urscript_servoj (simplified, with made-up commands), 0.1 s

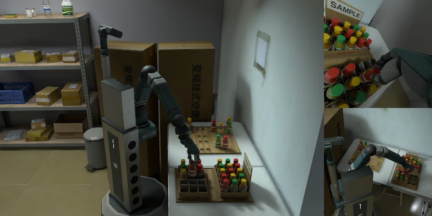R joints 98 22 106 14 0, -5 -575 154, 0 -1 -100, -14 -99 1, 19, tips 15 27 124, 22 62 126, 4 61 125. Torso joints 468. Base. Camera -965 -1462 1063, 59 70 -41, 76 -65 -2
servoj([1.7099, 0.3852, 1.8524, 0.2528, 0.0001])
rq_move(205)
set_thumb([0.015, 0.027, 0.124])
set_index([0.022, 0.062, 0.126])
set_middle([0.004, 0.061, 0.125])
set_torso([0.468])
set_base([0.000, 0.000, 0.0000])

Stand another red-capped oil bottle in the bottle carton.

servoj([1.7100, 0.3986, 1.8622, 0.2212, -0.0007])
rq_move(244)
set_thumb([0.016, 0.037, 0.122])
set_index([0.021, 0.054, 0.124])
set_middle([0.004, 0.059, 0.124])
set_base([0.000, 0.000, 0.0002])
